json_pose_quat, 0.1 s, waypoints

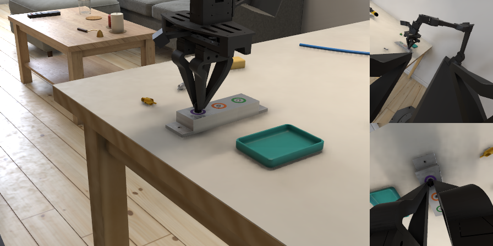R 467 -154 37, 1 0 -100, -3 100 0, 9. L 241 154 226, 33 -94 -12, -89 -35 29, 66. Camera 132 -674 275, 47 79 -40, 86 -51 0
{"right": {"position": [0.467, -0.154, 0.037], "rotation": [0.003, -0.016, 1.000, 0.002], "gripper": 0.009}, "left": {"position": [0.241, 0.154, 0.226], "rotation": [0.457, 0.668, -0.337, 0.480], "gripper": 0.066}}

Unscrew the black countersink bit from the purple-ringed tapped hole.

{"right": {"position": [0.466, -0.151, 0.037], "rotation": [0.001, -0.306, 0.952, 0.001], "gripper": 0.000}, "left": {"position": [0.241, 0.154, 0.227], "rotation": [0.458, 0.668, -0.339, 0.479]}}
